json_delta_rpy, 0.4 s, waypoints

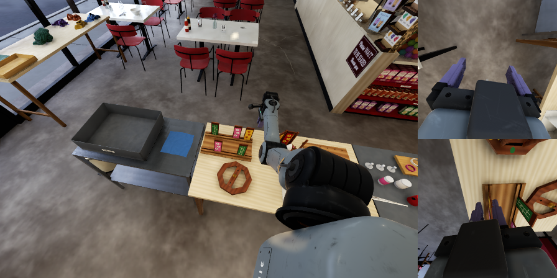R 159 -808 206, 0 0 -100, -37 93 0, 24. L 277 168 249, 18 0 -98, 0 -100 0, 94. Base. Head -66 55. Camera 190 -66 980, 24 -52 -82, -91 -41 0

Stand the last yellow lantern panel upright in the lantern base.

{"right": {"position": {"x": 44.6, "y": 17.4, "z": -28.7}, "rotation": {"roll": 0.0, "pitch": 0.0, "yaw": -8.5}}, "base": {"forward": -0.1, "left": 0.0, "turn_left": 0.0}}
